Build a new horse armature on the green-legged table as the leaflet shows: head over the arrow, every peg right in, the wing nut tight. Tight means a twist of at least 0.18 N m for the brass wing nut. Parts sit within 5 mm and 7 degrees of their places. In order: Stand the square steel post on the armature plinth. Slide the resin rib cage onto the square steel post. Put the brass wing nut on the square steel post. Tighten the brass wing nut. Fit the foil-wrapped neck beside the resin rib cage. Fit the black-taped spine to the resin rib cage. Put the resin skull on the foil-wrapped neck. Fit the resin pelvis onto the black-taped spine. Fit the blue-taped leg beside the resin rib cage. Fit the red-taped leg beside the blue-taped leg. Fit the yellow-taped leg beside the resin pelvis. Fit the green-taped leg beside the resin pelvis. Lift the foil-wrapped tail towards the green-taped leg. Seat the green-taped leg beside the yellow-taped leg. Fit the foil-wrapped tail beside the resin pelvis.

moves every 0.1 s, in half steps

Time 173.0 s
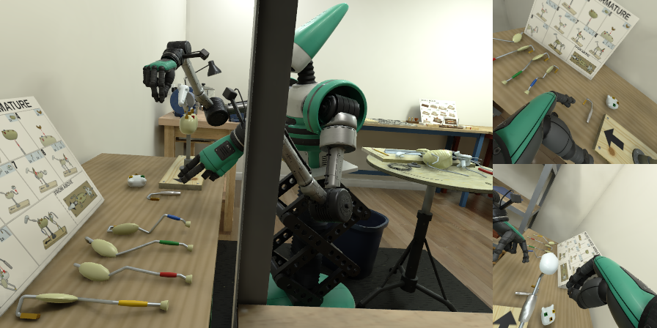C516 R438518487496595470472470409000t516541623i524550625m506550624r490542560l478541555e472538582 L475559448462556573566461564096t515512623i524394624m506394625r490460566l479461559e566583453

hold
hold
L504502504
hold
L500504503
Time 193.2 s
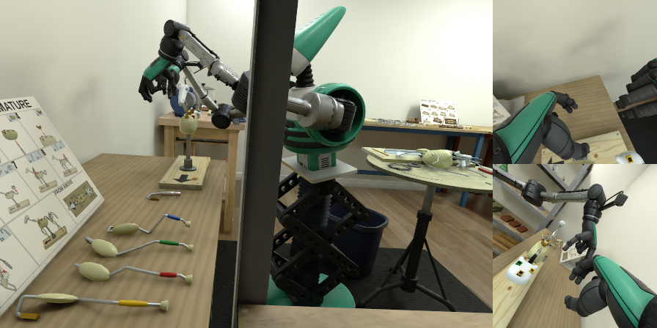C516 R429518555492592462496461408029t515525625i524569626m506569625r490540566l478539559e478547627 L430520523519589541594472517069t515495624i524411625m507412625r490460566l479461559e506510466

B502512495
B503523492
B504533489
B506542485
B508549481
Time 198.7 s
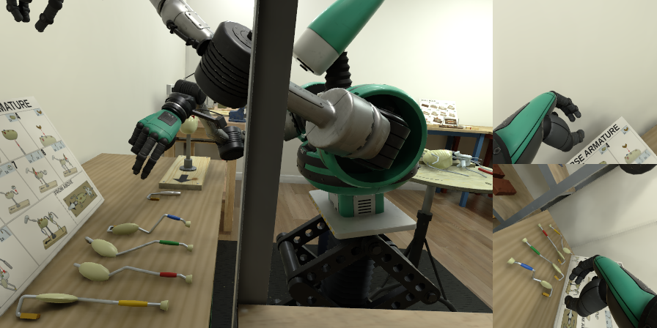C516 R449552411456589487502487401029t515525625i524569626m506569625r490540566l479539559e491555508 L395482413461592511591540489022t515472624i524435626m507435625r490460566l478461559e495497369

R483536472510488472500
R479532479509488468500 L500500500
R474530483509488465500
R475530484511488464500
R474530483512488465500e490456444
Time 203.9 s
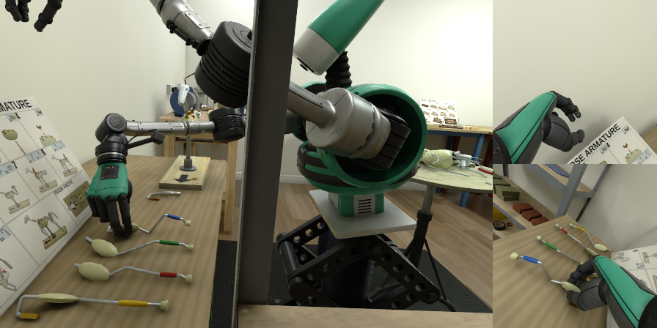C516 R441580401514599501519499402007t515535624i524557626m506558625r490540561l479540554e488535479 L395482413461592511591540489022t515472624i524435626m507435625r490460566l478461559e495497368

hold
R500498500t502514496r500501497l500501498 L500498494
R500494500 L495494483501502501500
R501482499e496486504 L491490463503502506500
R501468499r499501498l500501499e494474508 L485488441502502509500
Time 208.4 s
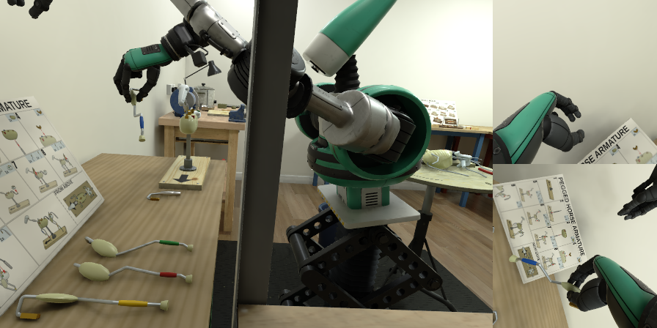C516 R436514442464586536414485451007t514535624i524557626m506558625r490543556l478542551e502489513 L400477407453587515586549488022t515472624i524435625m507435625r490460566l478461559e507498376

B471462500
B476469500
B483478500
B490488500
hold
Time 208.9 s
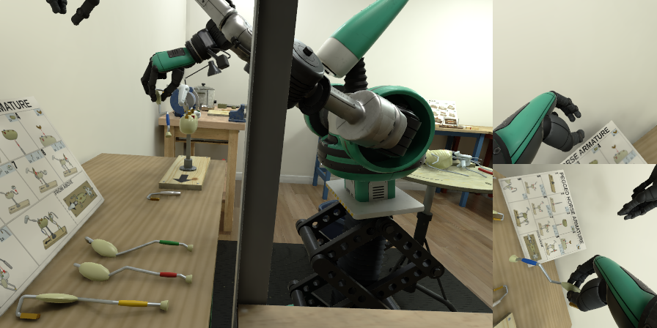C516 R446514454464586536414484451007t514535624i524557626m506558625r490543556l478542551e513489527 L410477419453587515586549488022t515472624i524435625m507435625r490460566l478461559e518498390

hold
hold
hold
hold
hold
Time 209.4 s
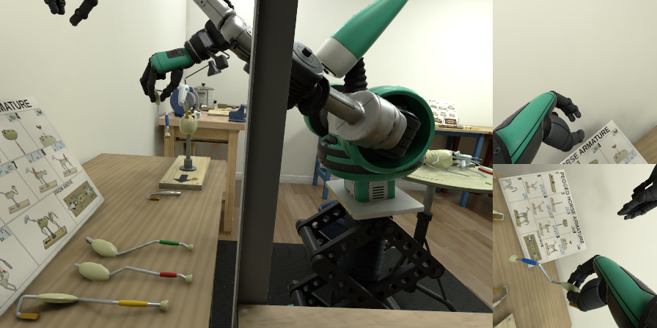C516 R445514454464586536414485451007t514535624i524557626m506558625r490543556l478542551e513489527 L409477419453587515587549488022t515472624i524435625m507435625r490460566l478461559e518498390

hold
hold
R494508503501502501500 L506506497503500503500
R490518507504506504500t503514496 L514514495505498509500
R480538510508510506500 L528530489510496518500
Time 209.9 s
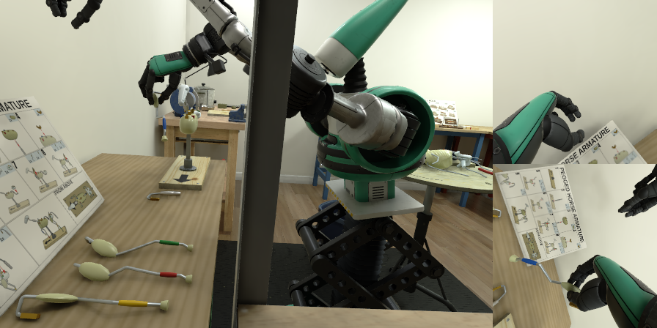C516 R443517455463585539413484453008t514535624i524557626m506558625r490543556l478542551e512490527 L411479418449585517585552490022t515472624i524435626m507435625r490460566l478461559e519501386

R471552513512514508500 L538542485514496525500
R467560514514516509500 L545556481518496529500
R467556514513514512500 L551562482520498531500
R474544513511510509500 L552564483521498532500
R484530512508508506500 L553562485522496534500
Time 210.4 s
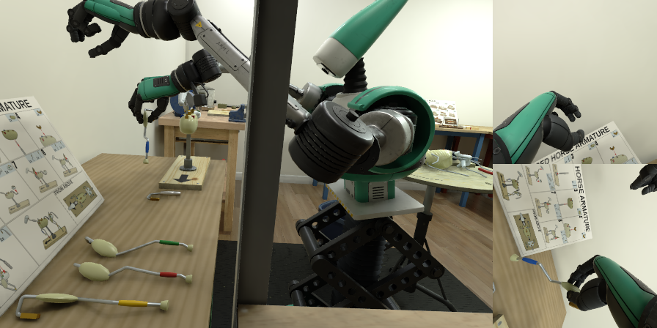C516 R435530459463577552409482461008t515535625i524557626m506558625r490543556l478542551e510495522 L422493414429565527568573504022t515472624i524435625m506435625r490460566l478461559e532522363

R494514505 L552562486522496534500
L552564486522496534500
R500498500 L552566486519498534500
Re503492500 L550566487519498534500e568570480
L547562487519498534500e560578495
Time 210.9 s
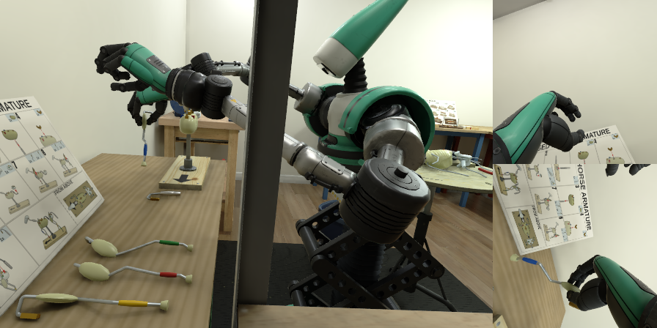C516 R435531459463576553409482462008t515535625i524557626m506558625r490543556l478542551e510496521 L434508410413536533544588520022t515472624i524435625m506435625r490460566l478461559e551539353

L544560490518496532500
L544566493515492529500
L546576494513486529500e549630552
L547586496507478526500
L547594501502470520500
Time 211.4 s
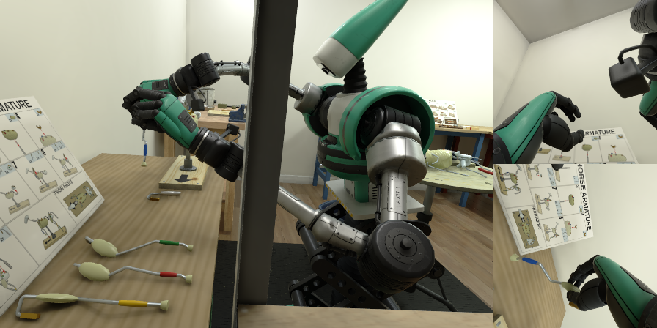C516 R435531459463576553409482462008t515535625i524557626m506558625r490543556l478542551e510495521 L446525408404511525519593532022t515472624i524435625m506435625r490460566l478461559e564567361

L546596507499464517500e553592574
L545598511496462517500e547568565
L542594516493464517500
L535586525492466512500
L523562544488468505500
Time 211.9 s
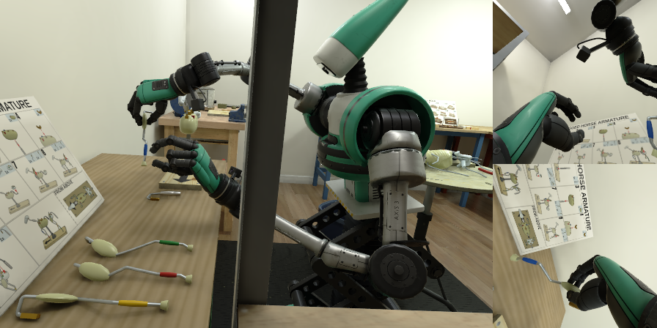C516 R435531459463576553409482462008t515535625i524557626m506558625r490543556l478542551e510495521 L457547412400499495497595530022t515472624i524435625m506435625r490460566l478461559e575583377

L509536561485470498500
L494508580479474489500
L483488595476476482500
L476476602474478477500
L476474605474480477500e445518592
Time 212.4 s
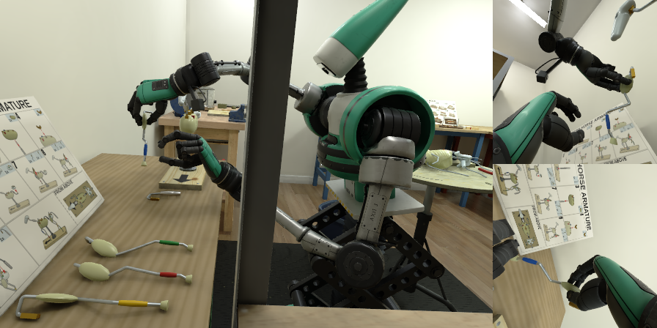C516 R435531459463576553409482462008t515535625i524557626m506558625r490543556l478542551e510495520 L454547433404508473505599510022t515472624i524435625m506435625r490460566l478461559e568593397

L478476598476482479500e435502569
Rt501515495i499492497 L480480588478482482500e429490547
L485484567484486485500e436484528
L490488546488492489500e451484511
L496494525e472488501
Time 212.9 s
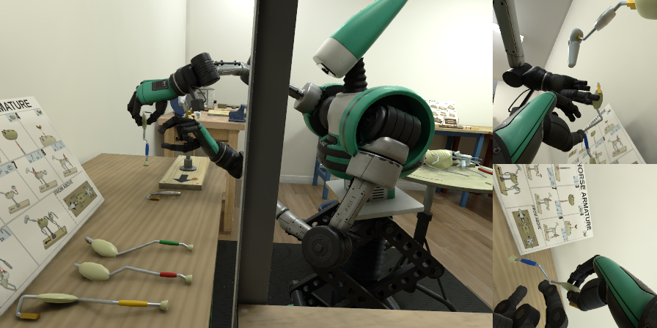C516 R435531459463576553409482462007t514535625i524557626m506558625r490543556l478542551e510495520 L451542451410514460517598496022t515472624i524435625m506435625r490460566l478461559e553591409

L498498510497500497500
hold
L501498499500500500500
hold
hold
L492500497501498501500e490496498
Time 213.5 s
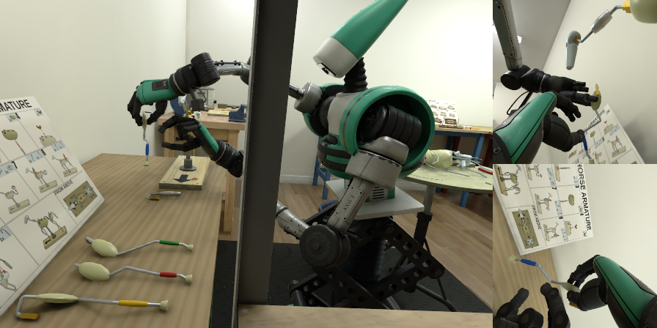C516 R435531459463576553409482462007t514535625i524557626m506558625r490543556l478542551e510495521 L451543451410514460518598496022t515472624i524435625m506435625r490460566l478461559e552590409

L483502493503496500500t500497500i500503500m500503500e479490495
L472506490504494502500t500496499i500502499m500502499r500500499e468484491
Rt503515495 L467508487504494502500t501492498i499504499m500504499r500500498l501500498e464480489
L467506487504494502500t500499500i500501500m500501500r501500500l501500500e471484494
L472504487t500496500i500502500m500502500r500500499l501500500
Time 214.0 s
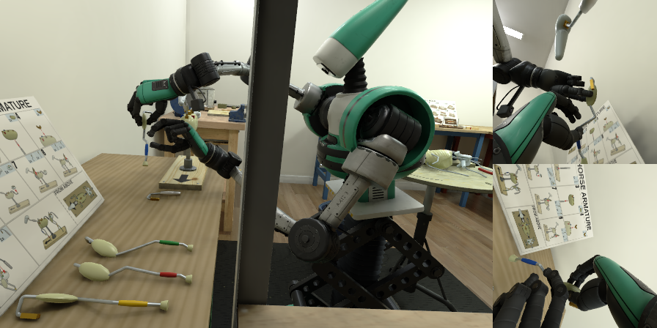C516 R435531459463576553409482462007t515535625i524557626m506558625r490543556l478542551e510495521 L443544448412514456516599500014t515467623i523438625m506438625r490460565l479461559e545586407

L482502492t500493498i500504499m500504499r500500497l500500498
L489500494t500501500i500501500m500501500r500500501l500500501
Lt500504501i500499501m500499501
Lr500500502l500500502
hold
hold
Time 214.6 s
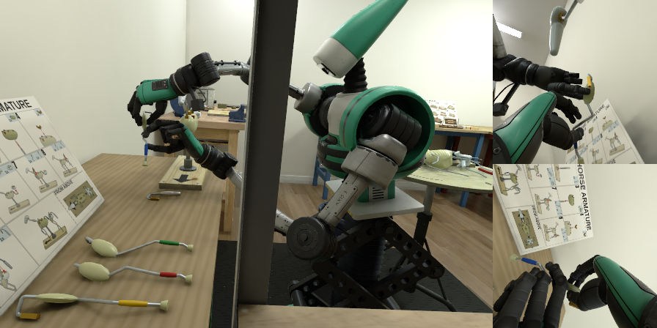C516 R435531459463576553409482462007t515535625i524557626m506558625r490543556l478542551e510495521 L441545447412515456516599500015t515468624i524438626m506438626r490460566l478461560e543586407

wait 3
L500500500499502501500
L500500500499504501500
hold
L500500500
hold
Lt500495500i500506500m500506500
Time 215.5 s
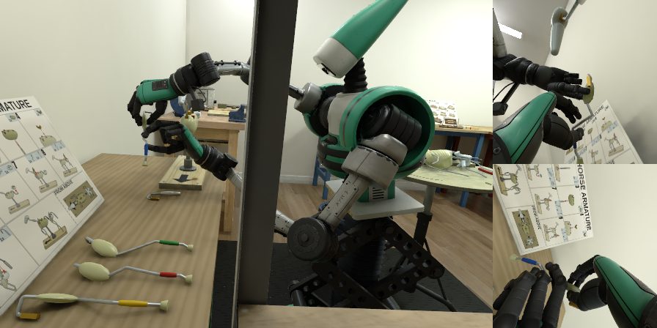C516 R435531459463576553409482462007t515535625i524557626m506558625r490543556l478542551e510495521 L441545447411514457516599499015t515468624i524438626m506438626r490460566l478461560e544586406

hold
Lt500495500i500507500m500506500
Lt500496500i500507499m500506499
Lt500496500m500506499
Lt500498499i500502499m500501499
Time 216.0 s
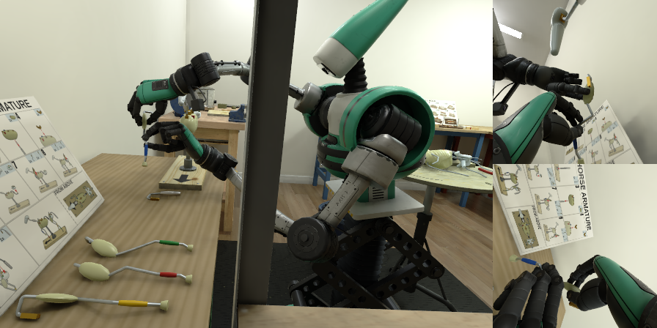C516 R435531459463576553409482462007t515535625i524557626m506558625r490543556l478542551e510495521 L441545447411514457516599499003t515464625i524446626m507446626r490460566l478461560e544586406

Lt500492497i499503498m499502498r500500499l501500499
Lt501487495i498505497m499504497r500500497l501500497
Li498507497
Li498507498m500506498r500500497
Lr500500497l501500498
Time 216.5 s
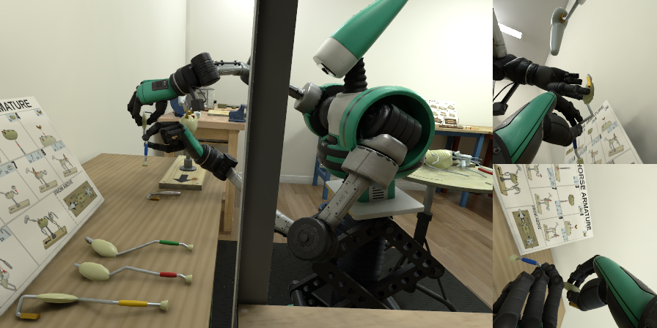C516 R435531459463576553409482462007t515535625i524557626m506558625r490543556l478542551e510495521 L441545447411514457516599499001t515462624i524446625m506446625r490460563l479461557e544586406

Ll501500498
Lm499505497r500500497l500500498
Lt501492497i499505498m499504498
Lt500497499i500502499m500501499r500499500l500500501
Lt500501500i500499500m501499500r500500502
Lt500501500i500498500m501498500
Lt500502500i500498500m500498500
Lt500502500i500498500m500498500
Lt500503500i500497500m500497500
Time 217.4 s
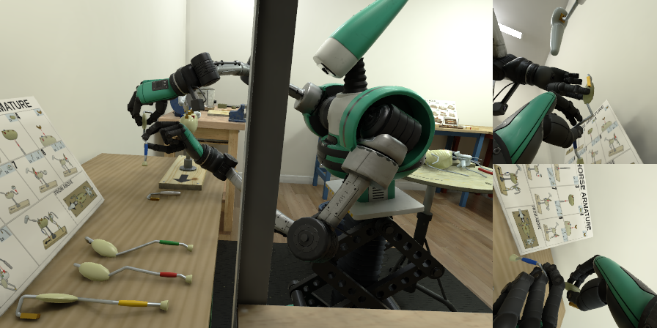C516 R435531459463576553409482462007t515535625i524557626m506558625r490543556l478542551e510495521 L441545447411514457516599499007t515465624i524443626m507443625r490460562l479461556e544586406

Li500496500m500496500r500500501l500500501
Lt500501500r500500502l500500502
hold
Lr500500502l500500502
Lr500500502
hold
Ll500500501
hold
L499500499r500499501
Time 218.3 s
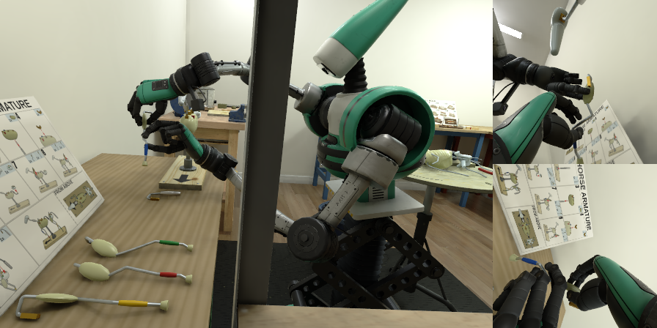C516 R435531459463576553409482462007t515535625i524557626m506558625r490543556l478542551e510495521 L441545447411514457516599499012t515467624i524440626m507440625r491460565l478461559e544586406

Lt500498500i500504500m499503500
Lt500496500i500506500m499505500
Li500506500m500505500
Lt500496501i500506500m500505500
Lt500498501i500503500m500505500
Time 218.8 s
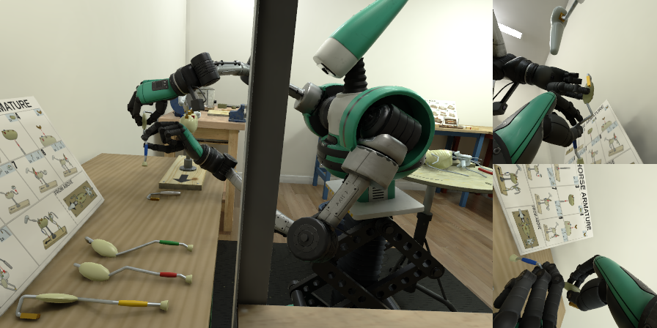C516 R435531459463576553409482462007t515535625i524557626m506558625r490543556l478542551e510495521 L441545447411514457516599499004t515464624i524445626m506445626r491459566l478461559e543586406

Lt500499499i499503499m500501499
Lt501493497i499505498m500502498r499500499l501500499
Lt501488495i498506497m500504497r499500497l501500497
Lt501487495i498507497
Lt501487496i498508497m499506498r500500497
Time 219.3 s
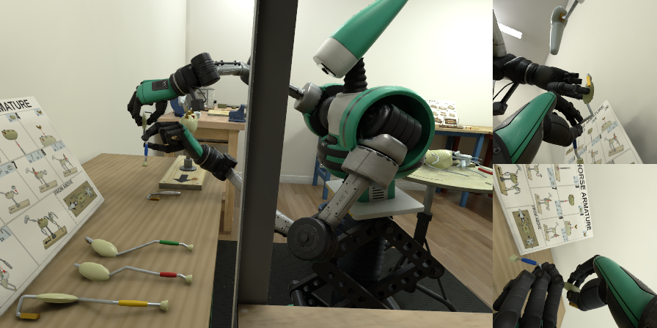C516 R435531459463576553409482462007t515535625i524557626m506558625r490543556l478542551e510495521 L441545447411514457516599499002t515462624i524446626m507446625r490460564l479461557e543586406

Lt501488496r500500497l501500498
Ll501500498
Lr500500497l500500498
Lr500500497l500500498
Rt501507498i499496499m500497499
Rt501500500i500499500m500499500 Lr500499497l500499498
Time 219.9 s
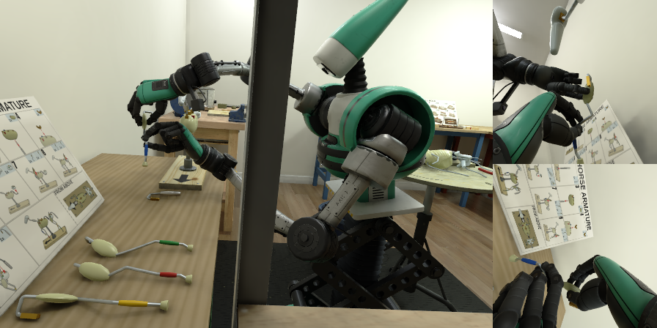C516 R435531459463576553409482462008t515535625i524558626m506558625r490543556l478542551e510495521 L441545447411514457516599499002t515462624i524446626m506446625r490460559l479460554e543586406

Rt500499500i500501500m500501500
Rt500499500i500502500m500502500
Rt500499500i500503500m500503500 Lr500499499l500499499
Rt500498500i500503500m500503500
Rt500492500i500509500m500508500r500498504l500499502
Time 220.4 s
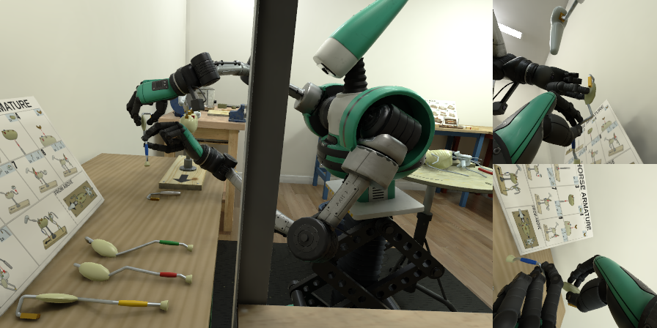C516 R435531459463576553409482462015t515532625i525561626m506562626r490543556l478542551e510495521 L441545447411514457516599499001t514462624i524447626m506446626r490458557l478459552e544586406

Rt500492500i499509500m500508500r500499503l501497503 Li498506498m500506497r500499499l500499499
Rm500506500r500498507l501498505
Rr500500504l500499503
Ri500501499r500500504l500500502
Ri500500499r500500502l500500502
Rr500500502
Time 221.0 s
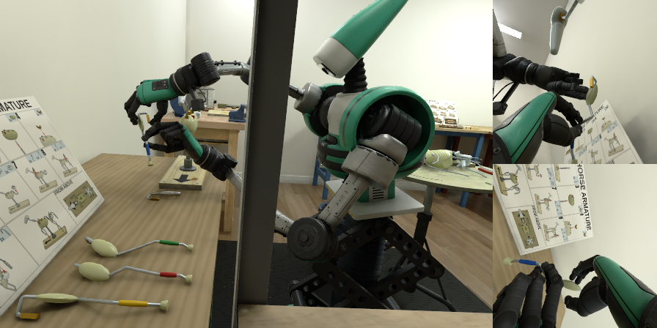C516 R435531459463576553409482462030t515525625i524569625m506569626r490541563l478539557e510495521 L441545447411514457516599499001t514462624i523447626m506446626r490458556l478458551e544586406

Rr500500502
Rr500500502l501500502
Rr500499501
Rr500499501
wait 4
R501496499
R504488496
R509476489
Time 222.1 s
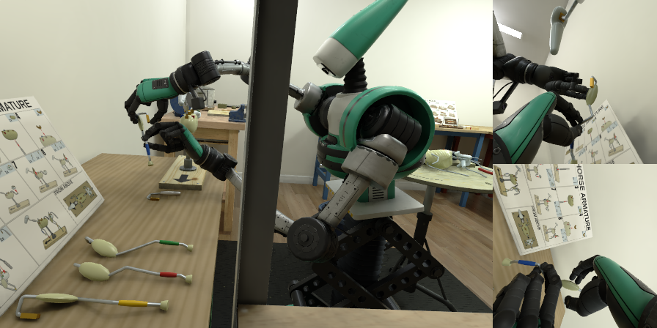C516 R435529459463576553409482462030t515525625i524569625m506569626r490540566l479539559e511495520 L441545447411514457516599499001t514462624i523447626m506446626r490458556l478458551e544586406

R513460488 L504500504501502501500
R516444491500498500500 L507502510507506502500
R518430505501496501500 L509504519513512502500t503488496m499507496r499499500
R519418524501494501500 L513508529521518503500
R518412541501494501500e518458541 L518508541525522504500
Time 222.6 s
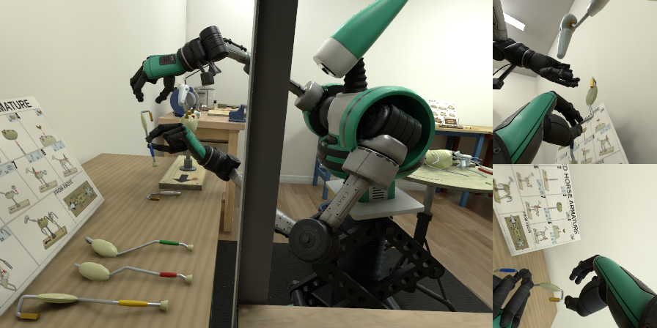C516 R439513460460576552411481459030t515525625i524569625m506569626r490540566l479539559e513490522 L442547452407517467515599508001t515462624i523447626m506446625r490457556l478458551e545586407

R517408552501492501500e521458554 L519506548528524502500e499498501
R515406559503492503500e522462558 L517502552530526500500e490494498
R516406560504490502500e522468558 L514496552533526500500e491496508
R515412559503492500500e523472549 L507494556531524499500
R515418553501492501500 L497492554531524499500
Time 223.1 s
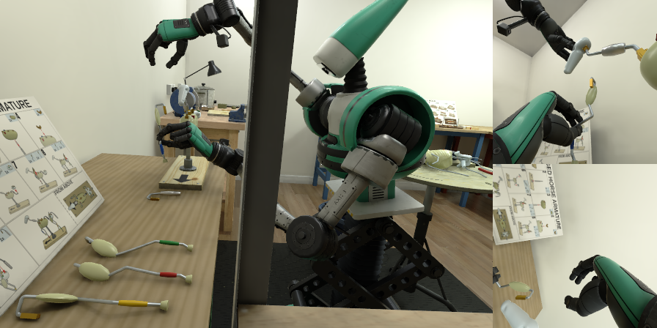C516 R444490474455574550414481452030t515525625i524569625m506569626r490540566l479539559e519480536 L445547466403522493519593531001t515462624i523447626m506446625r489457556l478458551e544586409

R512434543501494501500 L489496550529522496500
R508452530501496501500 L483500547526518496500
R503474516 L488504546519512497500
R501488507 L497504545510508499500
L506504546
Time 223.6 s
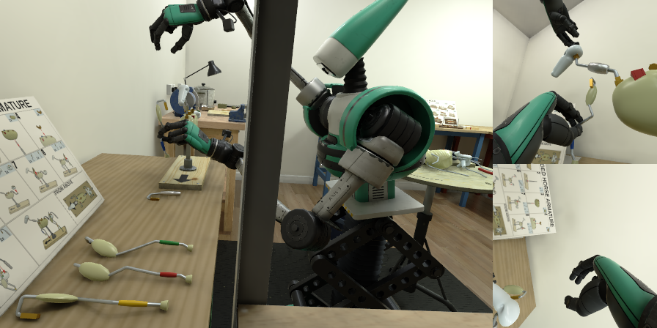C516 R445482480453573550416480450030t515525625i524569625m506569626r490540566l479539559e521478541 L443547479403524509525587543001t515462624i523447626m506446625r489457556l478458551e542586418

L509504546
L512506546
L513506547e490492528
L513506545501500499500e479486519
L512504543e474480513
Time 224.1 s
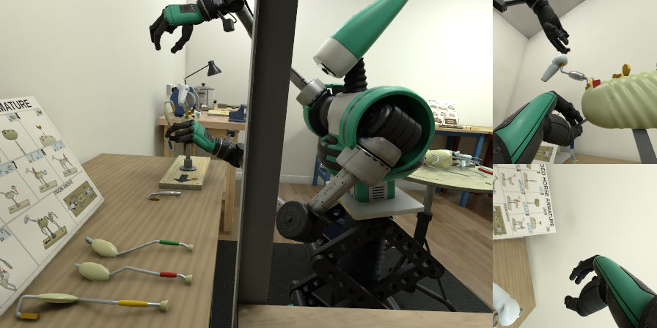C516 R445482480453573550416480450030t515525625i524569625m506569626r490540566l479539559e521478541 L446549491403524509525586544001t515462624i523447626m506446625r489457556l478458551e540584425

L509504535e475482509
L506502524t501488496m500505497e481484506
L504502513e489492502
hold
L501500501
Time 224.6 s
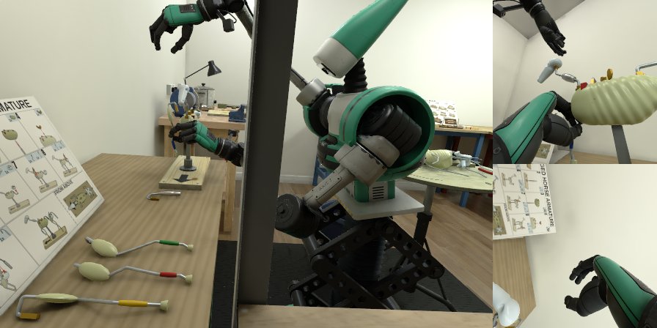C516 R445482480453573550416480450030t515525625i524569625m506569626r490540566l479539559e521478541 L447549495403524509526586544001t514462624i523447626m506446625r489457556l478458551e536581427

hold
hold
L501500501501498504500e495494497
L501500501501498510500e488490495
L501500501502496514500e481484493
L501504501502494517500e476480494
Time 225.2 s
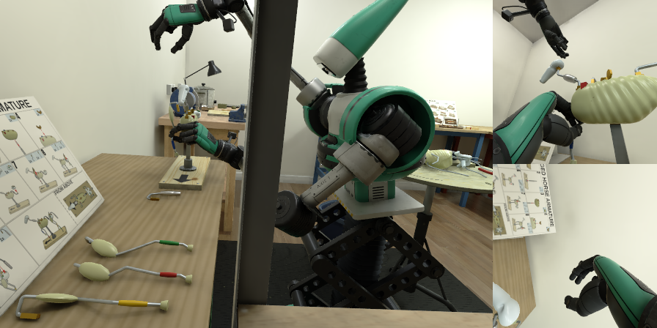C516 R445482480453573550416480450030t515525625i524569625m506569626r490540566l479539559e521478541 L448549495402517507518587545001t514462624i523447626m506446625r489457556l478458551e534579426

L501502501503494519500e472476498
L501504501503494519500e474474501
L503504503503494519500e476474506
L503502503502494517500e477474510
L501502501502496514500
